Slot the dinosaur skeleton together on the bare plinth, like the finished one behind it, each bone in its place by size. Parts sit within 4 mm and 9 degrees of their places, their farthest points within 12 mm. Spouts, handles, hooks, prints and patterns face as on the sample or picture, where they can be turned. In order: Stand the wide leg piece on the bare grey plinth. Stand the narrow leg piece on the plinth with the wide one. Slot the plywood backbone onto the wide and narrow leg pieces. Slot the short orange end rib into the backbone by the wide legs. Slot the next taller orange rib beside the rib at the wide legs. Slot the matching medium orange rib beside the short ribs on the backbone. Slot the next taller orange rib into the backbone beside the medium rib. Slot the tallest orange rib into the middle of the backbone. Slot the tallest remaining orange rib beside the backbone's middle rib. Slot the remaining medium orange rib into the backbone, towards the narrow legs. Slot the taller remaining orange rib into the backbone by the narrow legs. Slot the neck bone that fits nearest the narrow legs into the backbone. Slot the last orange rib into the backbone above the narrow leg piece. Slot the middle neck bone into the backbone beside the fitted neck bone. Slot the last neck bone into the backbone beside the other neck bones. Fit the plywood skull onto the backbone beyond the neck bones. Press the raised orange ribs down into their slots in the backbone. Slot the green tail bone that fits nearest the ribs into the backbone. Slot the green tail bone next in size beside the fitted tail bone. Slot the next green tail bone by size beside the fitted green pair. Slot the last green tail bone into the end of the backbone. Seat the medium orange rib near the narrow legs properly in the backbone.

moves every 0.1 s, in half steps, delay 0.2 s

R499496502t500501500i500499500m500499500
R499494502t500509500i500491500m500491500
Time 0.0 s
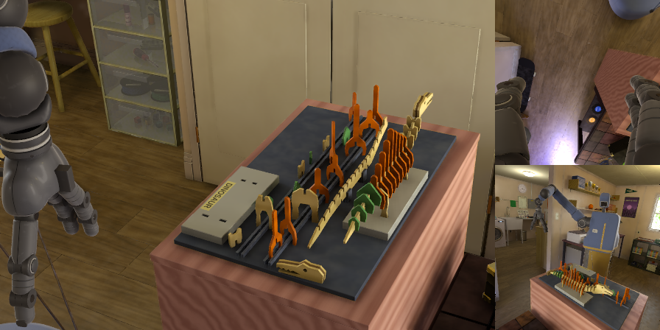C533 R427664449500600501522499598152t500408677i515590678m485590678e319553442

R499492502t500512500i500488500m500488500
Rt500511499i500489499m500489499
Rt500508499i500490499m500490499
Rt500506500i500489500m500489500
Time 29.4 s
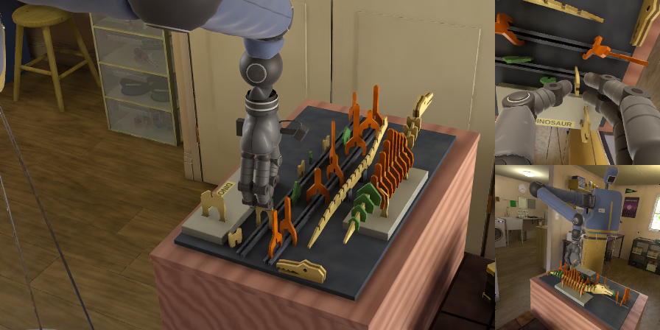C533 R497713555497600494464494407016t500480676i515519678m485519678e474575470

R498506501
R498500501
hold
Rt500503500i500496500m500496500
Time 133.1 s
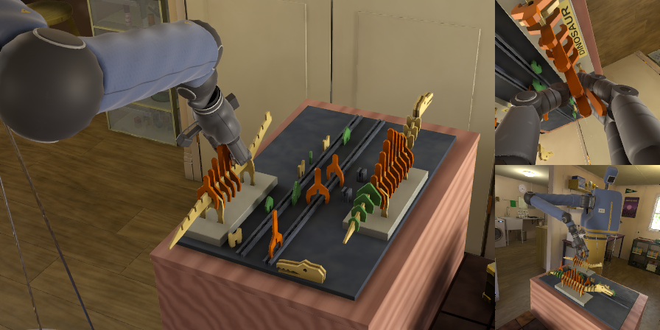C533 R483699577518586548443470576000t500490675i515505678m485504677e440590436

Rt500504498i500496498m500498499
Rt500507497i500494497m500495498
R498498501t500505498i500496498m500496498
Rt500499501i500501500m500501501
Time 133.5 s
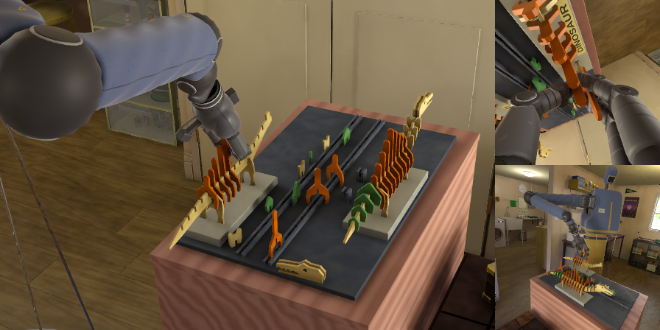C533 R483698577518586548443469576000t500491675i515504677m485505677e440590436

Rt500499501m500501501
R496492501
R497484503i500499500
R499476502t500502499i500498499m500498499
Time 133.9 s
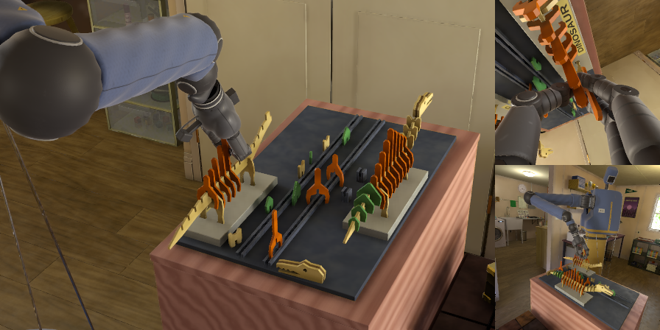C533 R483698577518586548443469576000t500491675i515505677m485506677e440590436

R499468502t500505498i500496498m500496498
R499458502t500504499i500497499
R496456501t500500501i500499500m500499500
R496460501t500499500
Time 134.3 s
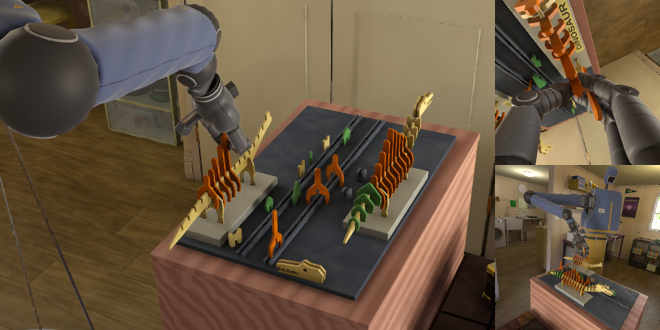C533 R483692577518586548443469576000t500492675i515504677m485505677e439588435

R499462502i500499500
R502460506e498480499
R508458508498498501500t500501500e505476505
R528464517495494504500e531482520
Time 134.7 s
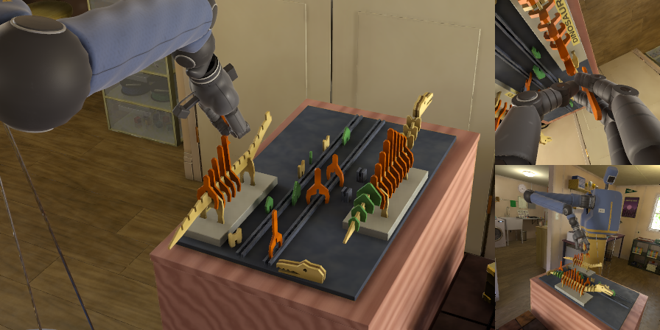C533 R483684577518586548443470576000t500491675i515505678m485505677e438584435

R547476526489490505500
R569488539485486506500
R586494548481482507500
R596494552479480508500
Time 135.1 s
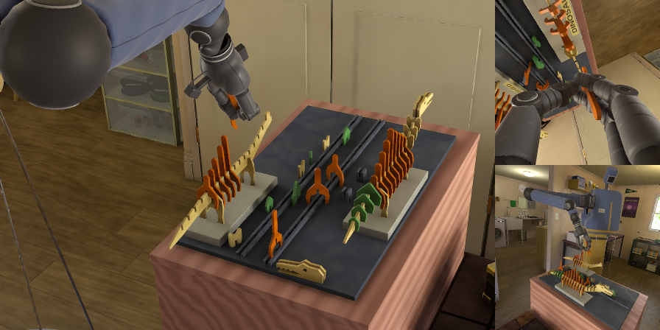C533 R491678581513589544439472574000t500491676i515505678m485505677e451580445

R596494554479480508500
R596498552479480506500
R595504550479480506500
R596512552478482504500
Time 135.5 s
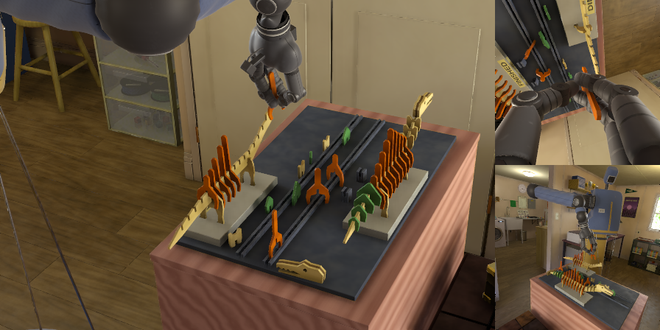C533 R513678592501595532430478568000t500491676i515505678m485505677e474575470

R594526553478482502500e575482643
R591540549478482502500
R585558545480482502500
R573576538484484500500
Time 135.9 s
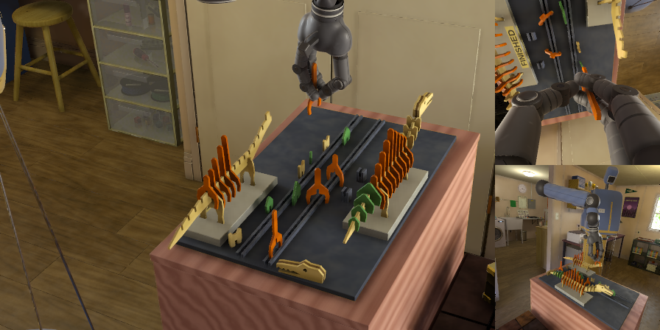C533 R534683603493598516421485560000t500491676i515505678m485505677e490572501

R556586530487488497500
R536586519491492496500e521542581
R515574508
R502558501497500497500
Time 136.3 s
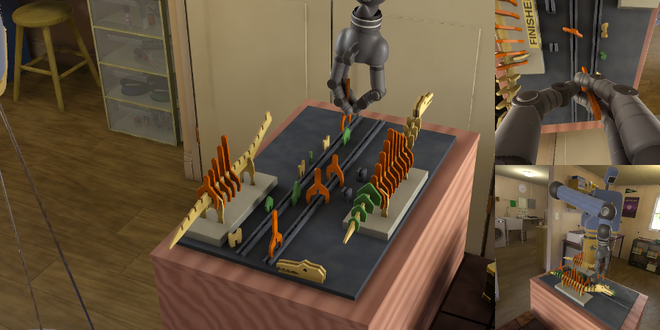C533 R549700611490599504415489552000t500491676i515505678m485505677e498579524

R497540497
R496524499
R498510501
hold
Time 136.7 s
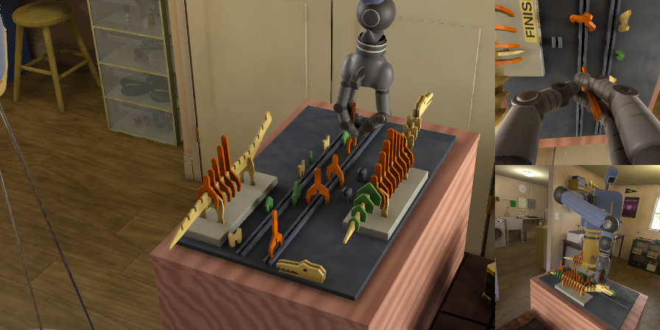C533 R550711611490600502415491552000t500491676i515505678m485505677e498584527

hold
hold
hold
hold
hold
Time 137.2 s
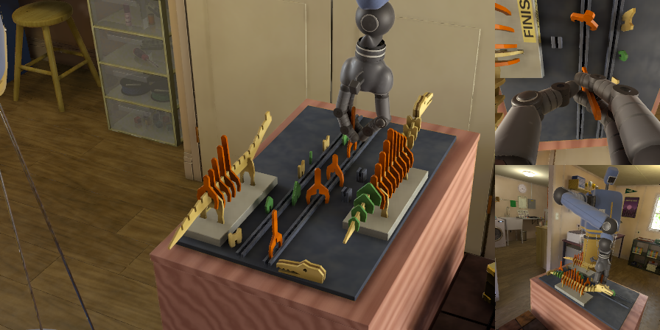C533 R551712611491600503415491552000t500491676i515505678m485505677e498585527

R496496499
hold
R498496501
hold
hold
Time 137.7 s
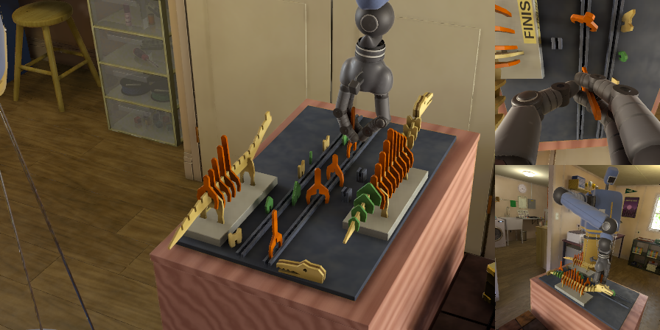C533 R551712611491600503415491552000t500491676i515505678m485505677e498585527

hold
R496502501
R496506501
R497506503
R497506503
R496508501
